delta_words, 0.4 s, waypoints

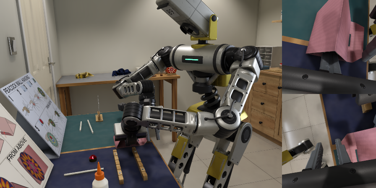R 35 382 851, 12 91 -39, -98 4 -22, 30. L -63 383 818, -15 75 64, 98 1 22, 0. Base. Camera 399, -1 23 97, 100 4 0

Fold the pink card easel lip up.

R left 14 up 11 near 3 tipaway 0 open 2 L right 2 down 11 tipnear 1 ccw 1 tipright 1 B501500500
